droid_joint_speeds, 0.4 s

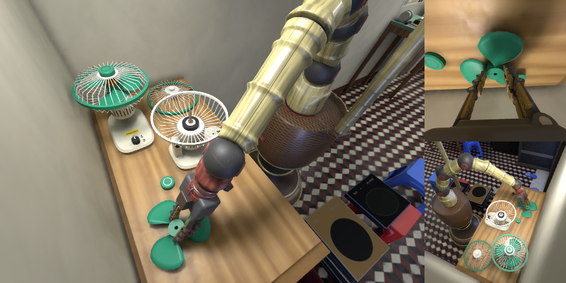R joints -32 26 27 75 -18 29 35, 706 377 51, 42 8 -90, -21 98 -1, 44. Torso joints 112. Camera 690 545 614, -23 -59 -78, -95 30 5

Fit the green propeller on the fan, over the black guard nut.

[0.00, -0.01, -0.01, 0.00, 0.02, 0.03, -0.02, 0.69, 0.000]
